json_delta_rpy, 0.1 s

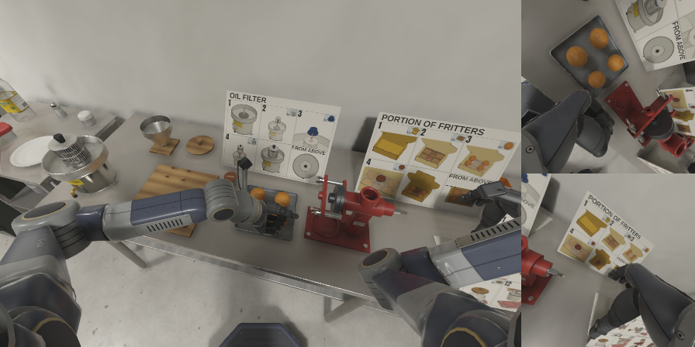R 358 -476 1071, 0 0 -100, 91 -42 0, 96, tips 15 -12 123, 21 106 124, 4 106 125, -13 107 122, -28 104 102. L 407 -91 990, -4 -96 -28, -38 -24 89, 0, tips 21 -44 81, 17 -49 125, 6 -44 74, -10 -40 66, -22 -39 60. Base. Head 0 50. Camera 111 -1 1525, 64 0 -77, 0 -100 0

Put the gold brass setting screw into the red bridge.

{"left": {"grip": 0.24, "thumb": {"thumb_x": -2.0, "thumb_y": 20.0, "thumb_z": 17.9}, "index": {"index_x": 2.0, "index_y": -15.8, "index_z": -0.8}, "middle": {"middle_x": -1.0, "middle_y": -13.9, "middle_z": 21.5}}}
